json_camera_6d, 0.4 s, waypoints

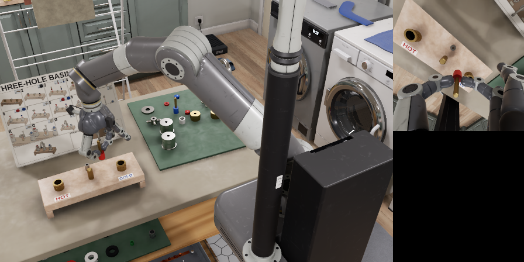R -309 66 1403, 2 79 61, 47 -55 69, 13, tips 0 -22 159, 30 94 176, 0 15 161, -30 103 173. Base. Camera 1054, -2 -79 -61
{"arm": {"position": [-0.309, 0.066, 1.403], "rotation": [-0.881, -0.275, 0.384, 0.472, -0.546, 0.692], "gripper": 0.013, "thumb": [0.000, -0.022, 0.159], "index": [0.030, 0.094, 0.176], "middle": [0.000, 0.015, 0.161], "ring": [-0.030, 0.103, 0.173]}, "base": [0.000, 0.000, 0.000]}

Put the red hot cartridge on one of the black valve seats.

{"arm": {"position": [-0.420, 0.107, 1.358], "rotation": [-0.974, -0.124, 0.190, 0.226, -0.596, 0.770], "gripper": 0.000, "thumb": [0.000, -0.011, 0.152], "index": [0.030, 0.094, 0.176], "middle": [0.000, -0.003, 0.150], "ring": [-0.030, 0.108, 0.170]}, "base": [0.000, 0.000, 0.000]}
